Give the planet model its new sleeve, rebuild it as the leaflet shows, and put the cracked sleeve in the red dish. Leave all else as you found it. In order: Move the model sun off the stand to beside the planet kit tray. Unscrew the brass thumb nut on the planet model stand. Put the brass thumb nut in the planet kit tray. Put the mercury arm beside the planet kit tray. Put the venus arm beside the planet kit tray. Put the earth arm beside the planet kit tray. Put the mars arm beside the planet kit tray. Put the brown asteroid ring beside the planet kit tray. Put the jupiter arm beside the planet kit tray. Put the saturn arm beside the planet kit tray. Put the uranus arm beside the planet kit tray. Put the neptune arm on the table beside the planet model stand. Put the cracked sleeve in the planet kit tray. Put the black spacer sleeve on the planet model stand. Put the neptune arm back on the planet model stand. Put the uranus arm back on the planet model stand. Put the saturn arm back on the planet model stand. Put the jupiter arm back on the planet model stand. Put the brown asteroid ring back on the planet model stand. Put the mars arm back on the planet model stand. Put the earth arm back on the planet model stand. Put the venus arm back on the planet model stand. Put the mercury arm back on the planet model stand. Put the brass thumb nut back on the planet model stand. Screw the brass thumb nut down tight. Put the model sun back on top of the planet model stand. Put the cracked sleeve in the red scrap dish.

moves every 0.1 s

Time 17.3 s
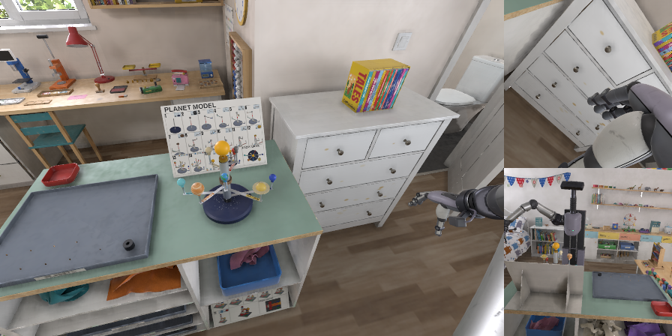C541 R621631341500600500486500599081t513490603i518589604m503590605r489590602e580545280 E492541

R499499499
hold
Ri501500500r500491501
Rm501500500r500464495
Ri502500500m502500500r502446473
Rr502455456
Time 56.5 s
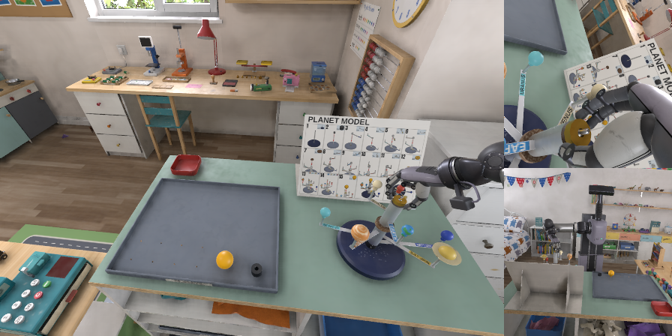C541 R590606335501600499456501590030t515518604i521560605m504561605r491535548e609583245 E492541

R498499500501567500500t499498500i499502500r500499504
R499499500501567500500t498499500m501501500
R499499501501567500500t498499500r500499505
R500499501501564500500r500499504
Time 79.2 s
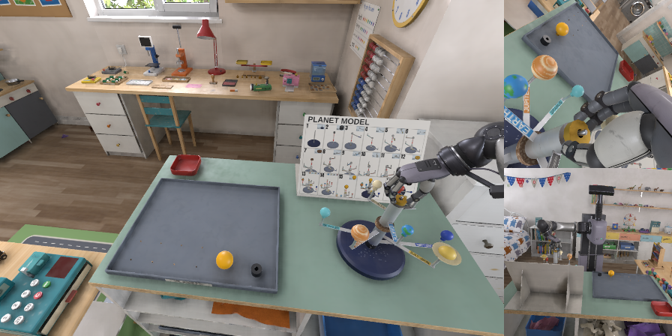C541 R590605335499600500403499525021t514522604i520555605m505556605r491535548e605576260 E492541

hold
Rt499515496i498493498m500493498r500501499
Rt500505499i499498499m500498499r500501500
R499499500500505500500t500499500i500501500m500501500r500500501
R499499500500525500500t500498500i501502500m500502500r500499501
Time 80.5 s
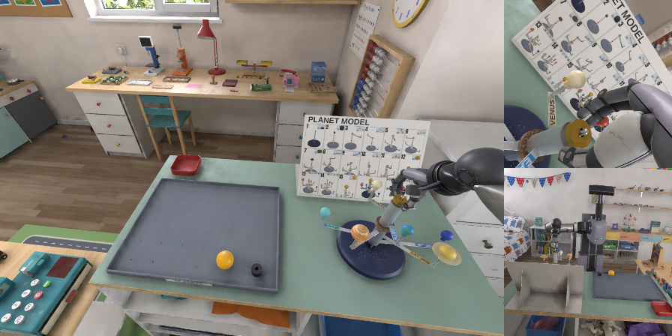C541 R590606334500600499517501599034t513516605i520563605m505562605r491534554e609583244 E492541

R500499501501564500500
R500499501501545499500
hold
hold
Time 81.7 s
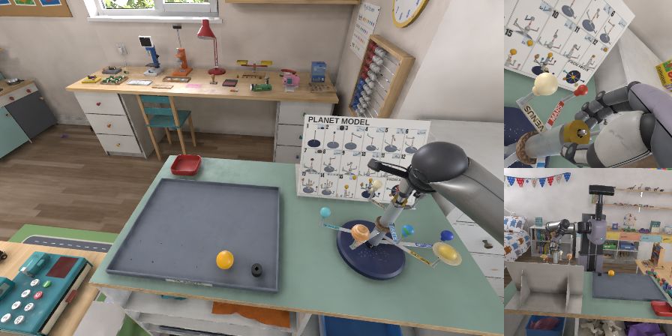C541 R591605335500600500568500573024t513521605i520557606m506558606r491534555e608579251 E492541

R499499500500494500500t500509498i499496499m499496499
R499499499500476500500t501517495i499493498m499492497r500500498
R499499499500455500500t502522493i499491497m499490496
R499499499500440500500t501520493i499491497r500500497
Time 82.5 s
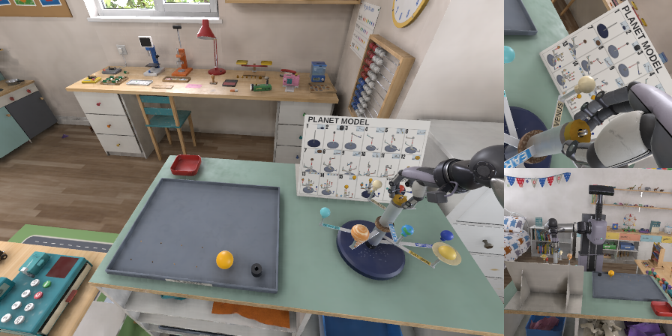C541 R590605335500600498468501595021t514523605i521556605m504557605r492534551e609583244 E492541

R499499500501434500500m501490496r500500498
R499499501501434500500
R499499501501438501500r500501498
R498499500501457501500
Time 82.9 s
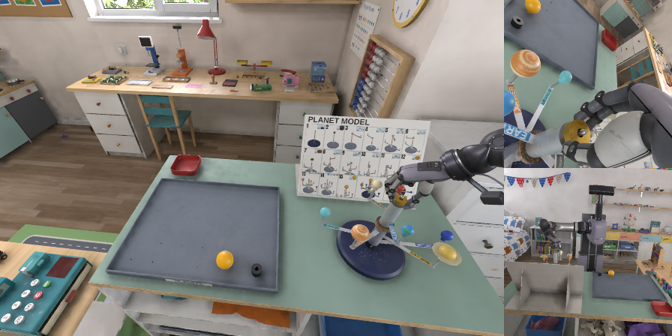C541 R591605335500600499410500543021t513523605i521556605m506557605r492534549e606577256 E492541

R498499500501478500500
Rr500501499
hold
hold
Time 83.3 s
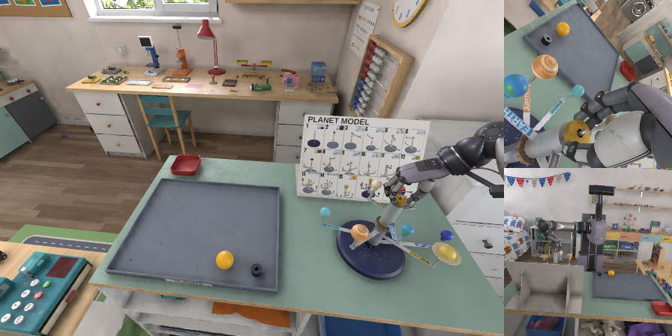C541 R590605335500600500403500524021t513522605i521555605m506556605r491535548e605575260 E492541

R498499500500501500500t500516496i498493498m499493498
R498499500500506500500t500505499i499498499m500498499
R499499500500525500500t500499500i500501500m500501500
R499499500500546499500t500498500i501502500m501502500
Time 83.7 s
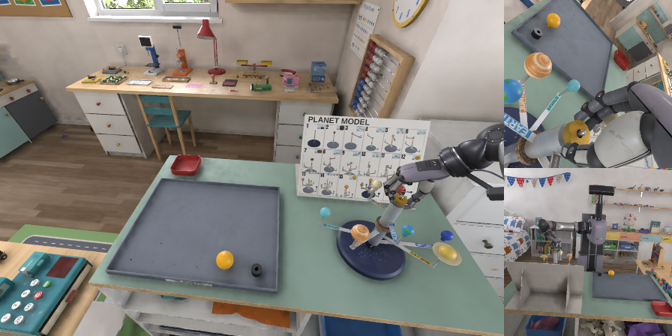C541 R591605335500600500409500541024t513520605i521557605m506557605r491535548e606576258 E492541

R499499499500560500500t501498500i500503500m500504500
R499499499500565500500t501497500i500504500m500505500
R498499500501566501500t500496500i499505500m500505500r500499504e506513470
R498499500501566500500m500502500
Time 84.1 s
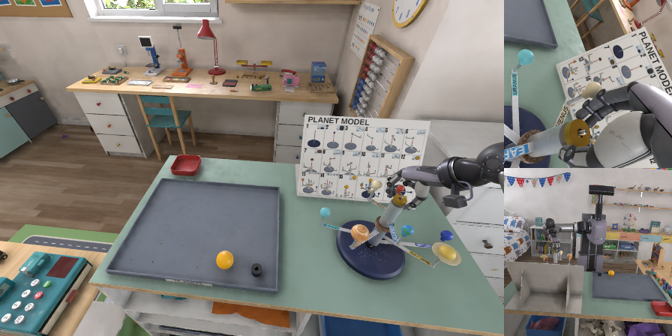C541 R590606335500600499466501594032t513517605i521561605m506563605r492535549e609583245 E492541

R498499500501566500500t499498500r500499505
R499499500501567500500r500499504
R499498501501567500500r500499504
R500499501501563500500t500501500
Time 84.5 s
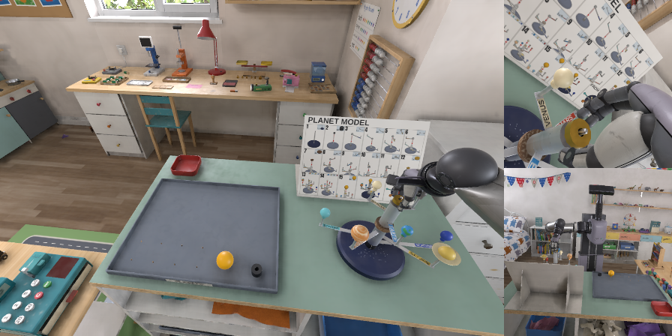C541 R590606335500600499545501589034t513516605i520563605m506562605r492533555e609582245 E492541

R499499501501544499500
hold
R500499500500507500500
R500499499
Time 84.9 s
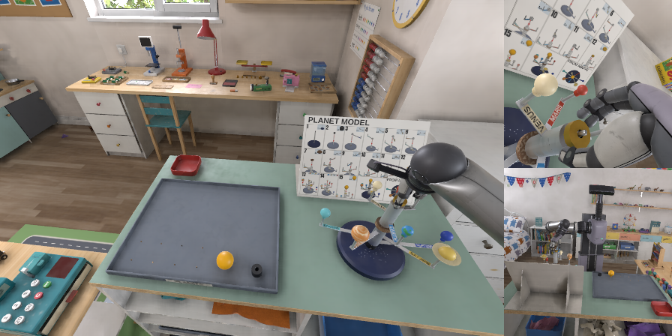C541 R591606335500600500569500572033t513517605i520563605m506562605r492533556e608579251 E492541

hold
Rt500506500i500496500m500496500
R499499500500499500500i500495500m500495500
R499499500500498500500t500506500i500495500
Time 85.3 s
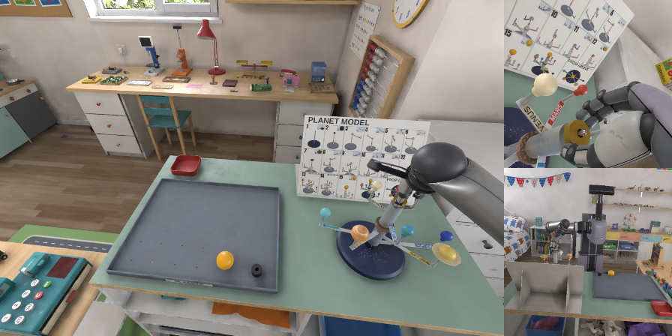C541 R590606335500600500569500573026t513520605i520559605m506559605r492533556e608579251 E492541

R499499500500497500500t500506500i500495500m500495500
R499500500500497500500t500501499i500495500m499500500
R499500500500497500500t500503499i500499500m499499500
R499500500500494500500t500510497i499496499m499496498r500501499
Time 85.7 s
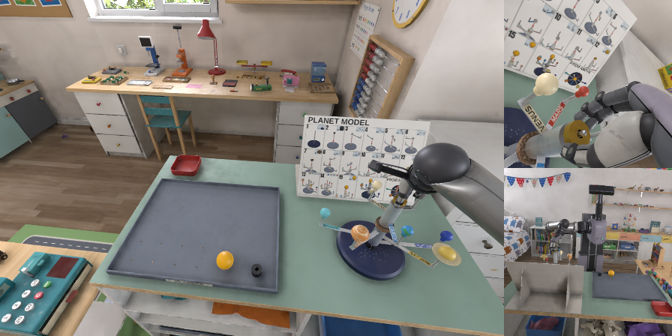C541 R590606335500600500566500575024t513521605i520557606m505558606r492533556e608580251 E492541

R499500499499475500500t501518495i499493498m500492497r500500498
R499499499499455500500t502523493i498490497m500490496r500500497
R500499499500440500500
R500499500501436500500t501521493r500500498
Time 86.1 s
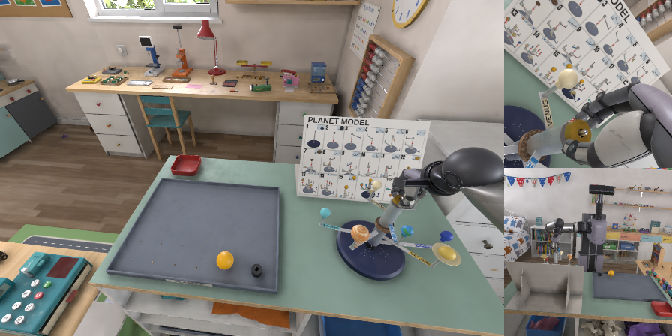C541 R590606335500600498517502599021t514523605i520557605m505557605r492534553e609583245 E492541

R500499500501435500500m500490497r500500498
R500499500501435501500t500520493i499489497r500500498
R499499501501434501500
R499499501501434501500t499520494r500500498
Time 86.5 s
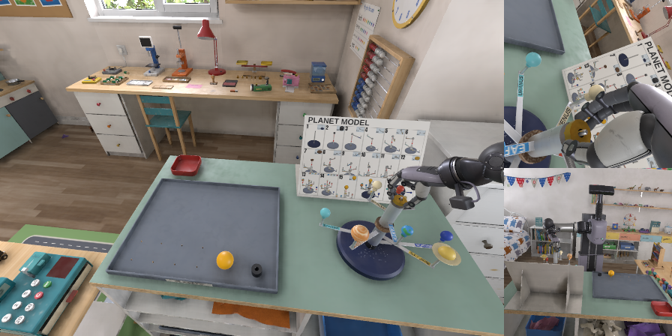C541 R591606335500600499440501580021t514523605i520557605m505557605r492534551e609583246 E492541

R499499501501434501500
R499499501500438501500e487481546
R498499501500456501500t499520493i499490497r500501498
R498499501
